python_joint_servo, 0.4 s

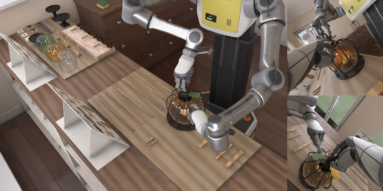R joints 90 30 -89 121 49 -87 113, 559 72 1001, 0 0 -100, 100 3 0, 17, tips 16 33 133, 27 67 135, 6 65 134, -11 47 60. L joints 54 34 -35 50 127 -103 -94, 626 169 890, -28 -52 -81, 38 71 -59, 0, tips 27 -85 102, 31 -118 131, 5 -44 71, -11 -41 63. Torso joints 738. Base. Camera 1386 620 1903, -51 -51 -69, -63 77 -10
right.servo_j([1.572, 0.526, -1.562, 2.109, 0.863, -1.521, 1.967])
right.gripper.move(0.017)
right.move_thumb(0.016, 0.033, 0.133)
right.move_index(0.027, 0.067, 0.135)
right.move_middle(0.006, 0.065, 0.134)
right.move_ring(-0.011, 0.047, 0.060)
left.servo_j([0.945, 0.594, -0.618, 0.880, 2.214, -1.794, -1.635])
left.gripper.move(0.000)
left.move_thumb(0.027, -0.085, 0.102)
left.move_index(0.031, -0.118, 0.131)
left.move_middle(0.005, -0.044, 0.071)
left.move_ring(-0.011, -0.041, 0.063)
torso.move(0.738)
base.move(0.000, 0.000, 0.000)

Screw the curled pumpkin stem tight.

right.servo_j([1.575, 0.517, -1.556, 2.101, 0.877, -1.540, 1.985])
right.gripper.move(0.019)
right.move_thumb(0.016, 0.032, 0.133)
right.move_index(0.027, 0.068, 0.135)
right.move_middle(0.006, 0.066, 0.134)
right.move_ring(-0.011, 0.046, 0.060)
left.servo_j([0.940, 0.598, -0.627, 0.898, 2.198, -1.778, -1.636])
left.move_thumb(0.027, -0.085, 0.103)
left.move_index(0.030, -0.103, 0.136)
left.move_middle(0.006, -0.043, 0.069)
